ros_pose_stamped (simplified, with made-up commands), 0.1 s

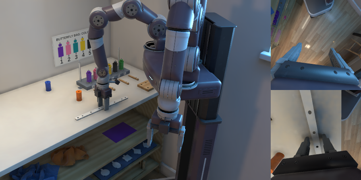R 328 -234 813, 0 0 -100, -52 85 0, 44. L 182 403 1038, 0 -1 -100, -87 50 0, 94. Base. Camera 471 1184 1704, -19 -85 -48, -98 20 4
right_pose: {position: {x: 0.3282, y: -0.2344, z: 0.8128}, orientation: {x: -0.271, y: 0.962, z: -0.001, w: 0.000}}
right_gripper: {position: 0.0437}
left_pose: {position: {x: 0.1824, y: 0.4032, z: 1.0380}, orientation: {x: 0.500, y: -0.866, z: 0.003, w: 0.005}}
left_gripper: {position: 0.0940}
base: {forward: 0.0000, left: 0.0000, turn_left: 0.000}

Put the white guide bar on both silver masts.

right_pose: {position: {x: 0.3282, y: -0.2344, z: 0.8132}, orientation: {x: -0.267, y: 0.964, z: -0.001, w: 0.000}}
right_gripper: {position: 0.0037}
left_pose: {position: {x: 0.1826, y: 0.4031, z: 1.0380}, orientation: {x: 0.500, y: -0.866, z: 0.003, w: 0.005}}
